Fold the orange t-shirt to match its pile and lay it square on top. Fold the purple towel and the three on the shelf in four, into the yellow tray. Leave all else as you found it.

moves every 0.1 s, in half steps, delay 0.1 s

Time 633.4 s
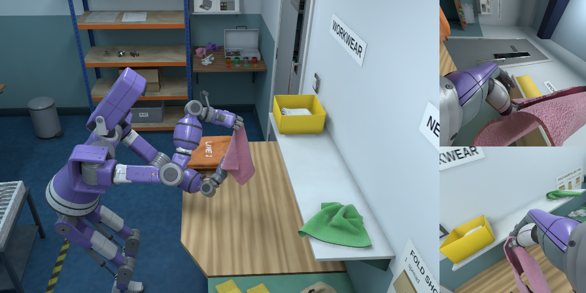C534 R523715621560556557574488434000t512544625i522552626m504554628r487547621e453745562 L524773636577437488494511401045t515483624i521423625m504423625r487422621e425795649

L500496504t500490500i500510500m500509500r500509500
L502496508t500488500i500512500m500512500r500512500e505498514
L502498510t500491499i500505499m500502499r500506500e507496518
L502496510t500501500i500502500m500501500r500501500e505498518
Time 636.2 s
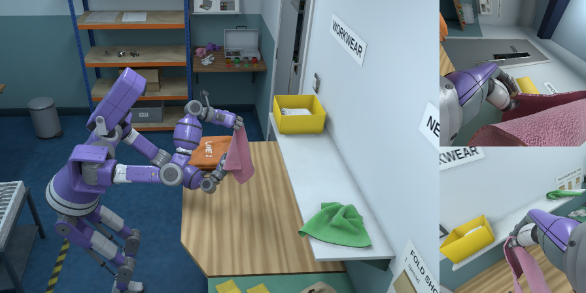C534 R523715621560556557574488434000t512544625i522552626m504554628r487547621e453745562 L525771640577437488494511401019t515470624i521436625m504436625r487435622e427795655

L496496500
L492492498
L488490497
L486490495
L484488495
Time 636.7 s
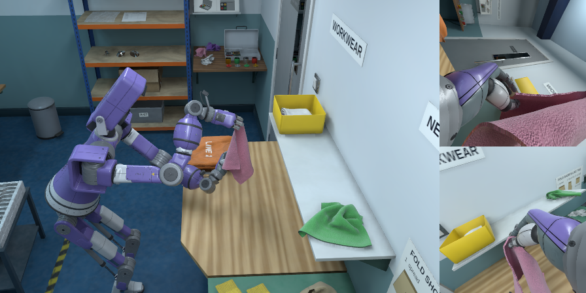C534 R523715621560556557574488434000t512544625i522552626m504554628r487547621e453745562 L523770639577437488494511401019t515470624i521436625m504436625r487435622e426796656

L486486493
L488490495
L490492498
hold
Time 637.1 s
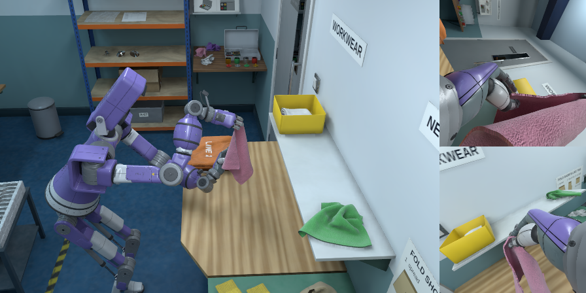C534 R523715621560556557574488434000t512544625i522552626m504554628r487547621e453745562 L521768638577437488494511401019t515470624i521436625m504436625r487435622e424798658

hold
L500500498
hold
hold
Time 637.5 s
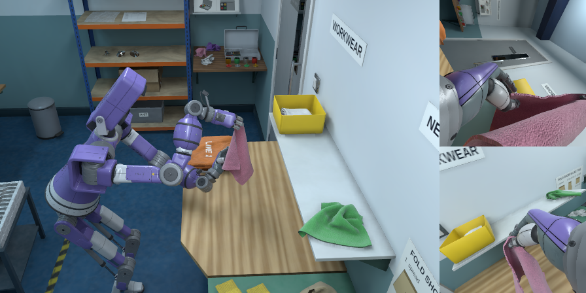C534 R523715621560556557574488434000t512544625i522552626m504554628r487547621e453745562 L520767638577437488494511401019t515470624i521436625m504436625r487435622e423798658

hold
hold
hold
hold
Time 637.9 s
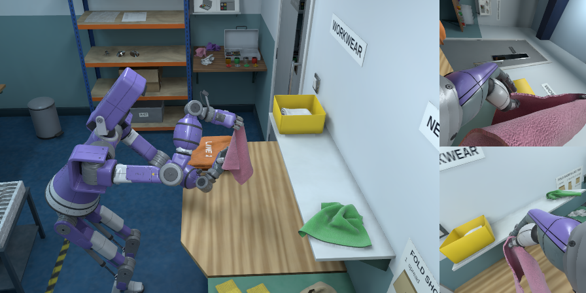C534 R523715621560556557574488434000t512544625i522552626m504554628r487547621e453745562 L520767638577437488494511401019t515470624i521436625m504436625r487435622e423798658

hold
hold
L496500496
L494500492
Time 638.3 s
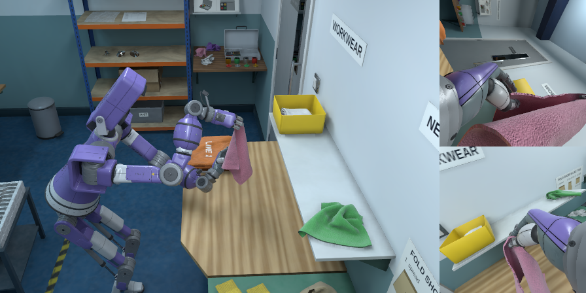C534 R523715621560556557574488434000t512544625i522552626m504554628r487547621e453745562 L520767638577437488494511401019t515470624i521436625m504436625r487435622e423798658

L491500486
L489500483
L489500485
L493500488
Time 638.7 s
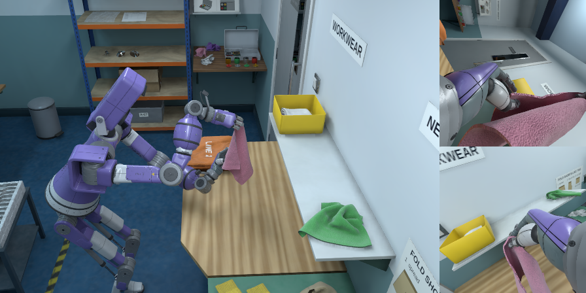C534 R523715621560556557574488434000t512544625i522552626m504554628r487547621e453745562 L518767635577437488494511401019t515470624i521436625m504436625r487435622e422799657

L496500494
hold
hold
L500500500
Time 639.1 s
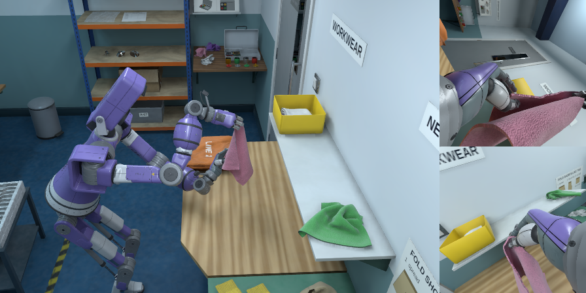C534 R523715621560556557574488434000t512544625i522552626m504554628r487547621e453745562 L517767634577437488494511401020t515470624i521436625m504436625r487435622e422799656

hold
hold
hold
hold
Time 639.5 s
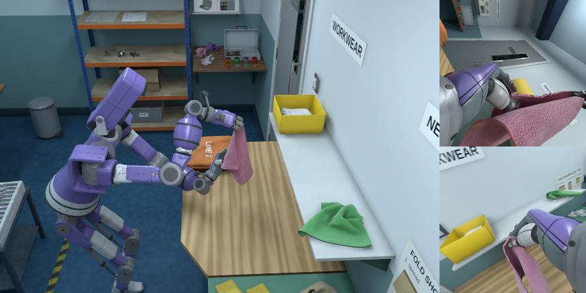C534 R523715621560556557574488434000t512544625i522552626m504554628r487547621e453745562 L517767634577437488494511401020t515470624i521436625m504436625r487435622e422799656

hold
hold
hold
hold
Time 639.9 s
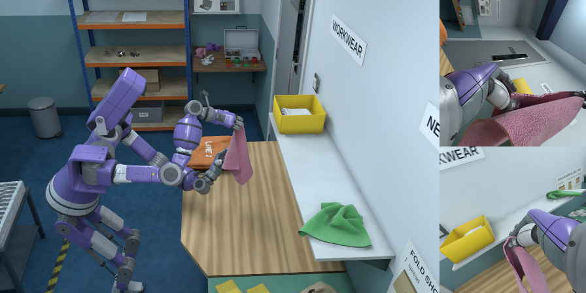C534 R523715621560556557574488434000t512544625i522552626m504554628r487547621e453745562 L517767634577437488494511401020t515470624i521436625m504436625r487435622e422799656

hold
hold
hold
hold
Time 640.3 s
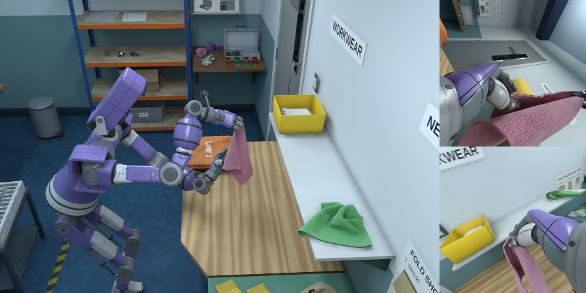C534 R523715621560556557574488434000t512544625i522552626m504554628r487547621e453745562 L517767634577437488494511401020t515470624i521436625m504436625r487435622e422799656

hold
hold
hold
hold
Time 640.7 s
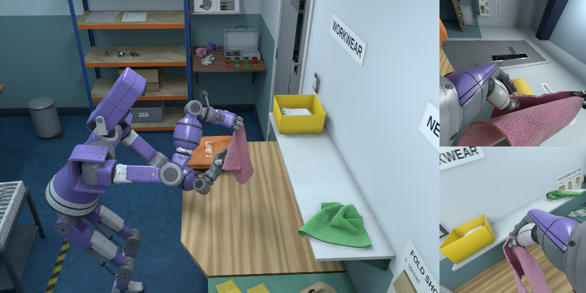C534 R523715621560556557574488434000t512544625i522552626m504554628r487547621e453745562 L517767634577437488494511401020t515470624i521436625m504436625r487435622e422799656

hold
hold
hold
hold
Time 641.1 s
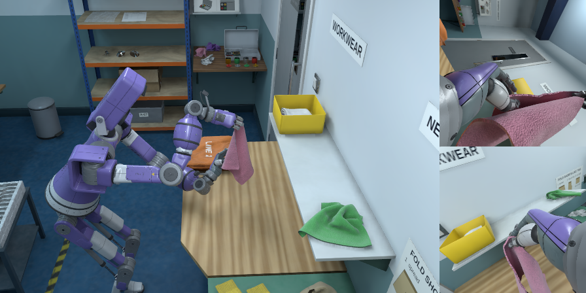C534 R523715621560556557574488434000t512544625i522552626m504554628r487547621e453745562 L517767634577437488494511401020t515470624i521436625m504436625r487435622e422799656

hold
hold
hold
hold
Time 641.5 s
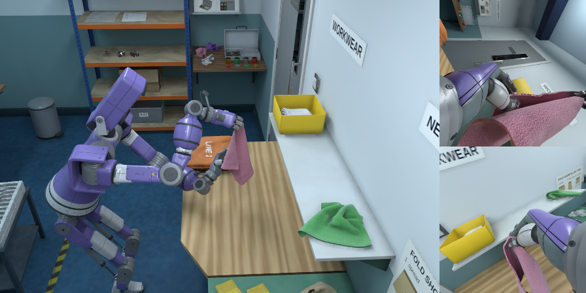C534 R523715621560556557574488434000t512544625i522552626m504554628r487547621e453745562 L517767634577437488494511401020t515470624i521436625m504436625r487435622e422799656

hold
hold
hold
hold
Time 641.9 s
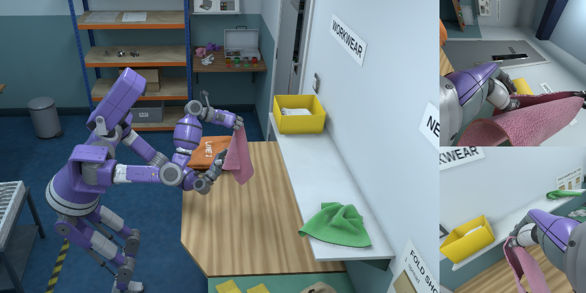C534 R523715621560556557574488434000t512544625i522552626m504554628r487547621e453745562 L517767634577437488494511401020t515470624i521436625m504436625r487435622e422799656

hold
hold
L486498497
L472496497
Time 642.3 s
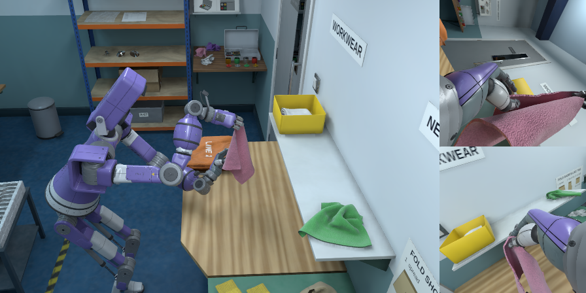C534 R523715621560556557574488434000t512544625i522552626m504554628r487547621e453745562 L517767634577437488494511401020t515470624i521436625m504436625r487435622e422799656

L466496497
L468496497e483514515
L480498497
hold
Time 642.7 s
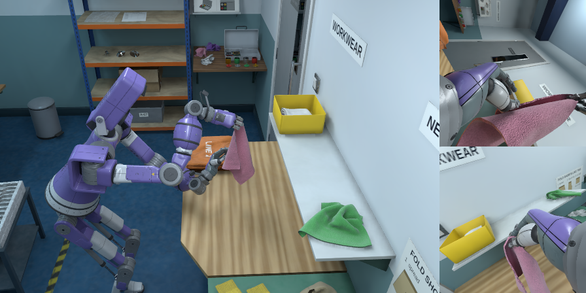C534 R523715621560556557574488434000t512544625i522552626m504554628r487547621e453745562 L511766633577437488494511401020t515470624i521436625m504436625r487435622e418803658

hold
hold
hold
hold
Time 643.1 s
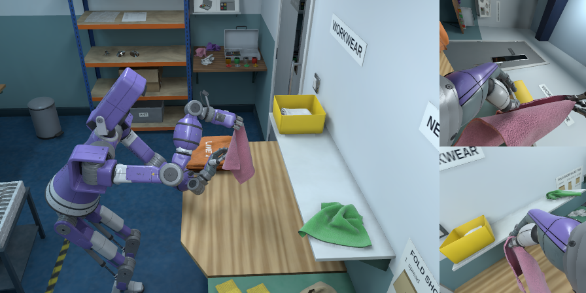C534 R523715621560556557574488434000t512544625i522552626m504554628r487547621e453745562 L510766633577437488494511401020t515470624i521436625m504436625r487435622e418803659

hold
hold
hold
hold
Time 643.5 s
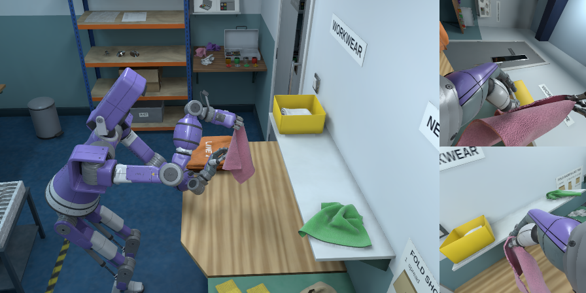C534 R523715621560556557574488434000t512544625i522552626m504554628r487547621e453745562 L510766633577437488494511401020t515470624i521436625m504436625r487435622e418803659

L498500500
hold
L500500500
L500502502t500505500i500496500m500496500r500496500
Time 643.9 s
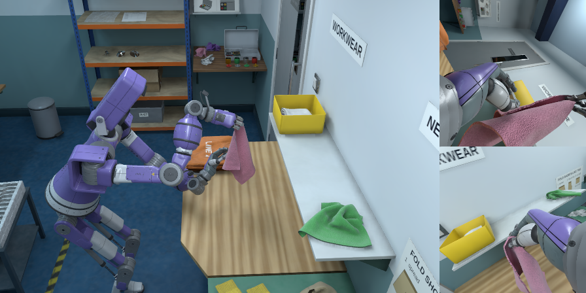C534 R523715621560556557574488434000t512544625i522552626m504554628r487547621e453745562 L510766633577437488494511401020t515470624i521436625m504436625r487435622e417803659

L500508506t500508500i500492500m500493500r500493500
L500516510
L501524514m500496500r500496500
L503528514
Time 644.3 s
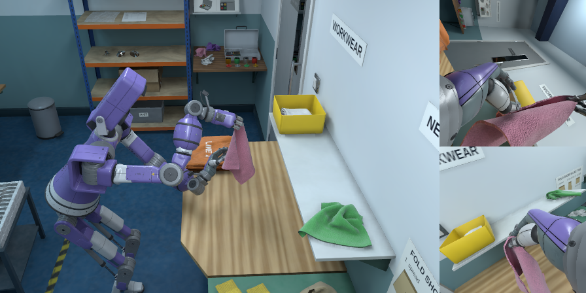C534 R523715621560556557574488434000t512544625i522552626m504554628r487547621e453745562 L510767634577437488494511401032t515477624i521429625m504430625r487429622e417803660

L503528514
L505528512
L508526508
L512522503
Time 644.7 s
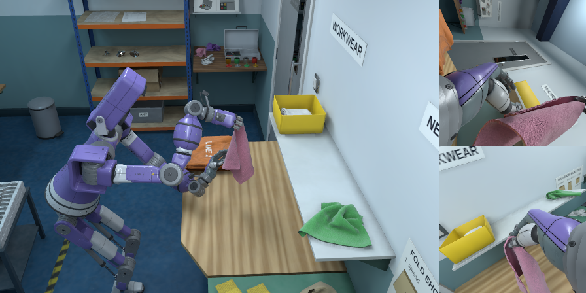C534 R523715621560556557574488434000t512544625i522552626m504554628r487547621e453745562 L511773637576437488494511401035t515478624i521428625m504428625r487427622e417804660

L518520499
L522518497
L526514493
L528510493
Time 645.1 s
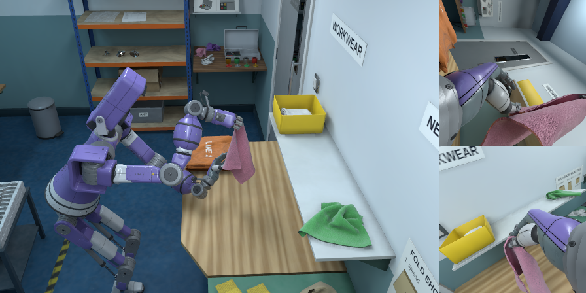C534 R523715621560556557574488434000t512544625i522552626m504554628r487547621e453745562 L514778637576436488494511401035t515478624i521428625m504428625r487427622e419802657

L526506493e527476481
L520504495e523478487
L510502496e512488493
hold
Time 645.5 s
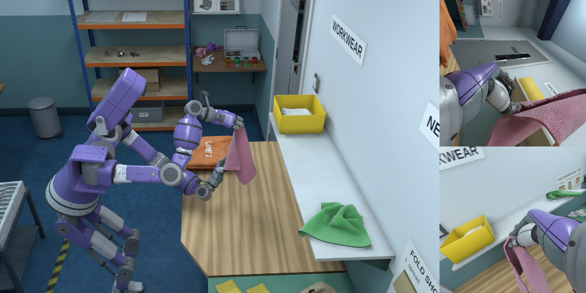C534 R524715621560556557574488434000t512544625i522552626m504554628r487547621e453745562 L519779636576436488494511401035t515478624i521428625m504428625r487427622e424797653

hold
hold
hold
hold
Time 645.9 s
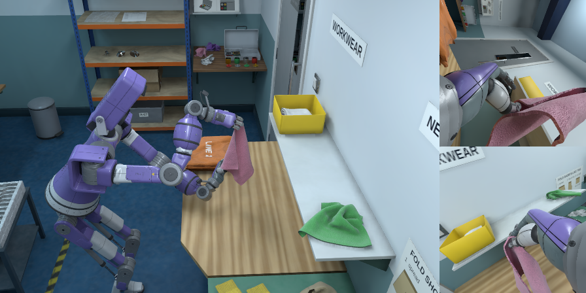C534 R523715621560556557574488434000t512544625i522552626m504554628r487547621e453745562 L519779635576437488494511401035t515478624i521428625m504428625r487427622e424797653

hold
hold
hold
hold
